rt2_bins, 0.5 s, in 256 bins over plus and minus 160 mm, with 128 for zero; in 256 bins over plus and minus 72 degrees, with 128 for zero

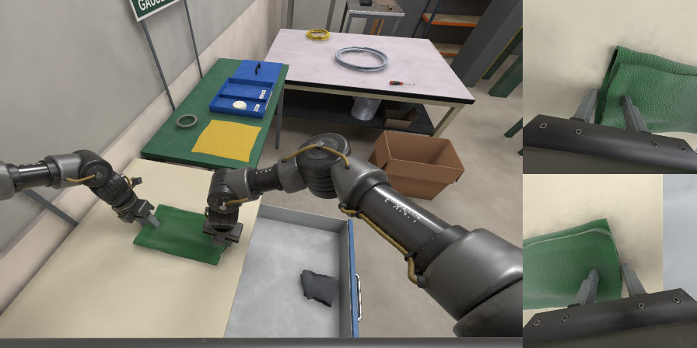R 417 129 857, 4 16 -99, -22 -96 -16, 43. L 481 394 859, -4 -16 -99, -23 -96 17, 45. Base. Head 0 50. Camera 126 0 1549, 64 0 -77, 0 -100 0

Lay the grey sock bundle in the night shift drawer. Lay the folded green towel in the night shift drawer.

0 129 135 127 128 128 128 194 126 120 126 128 127 128 196 128 128 128 128 128
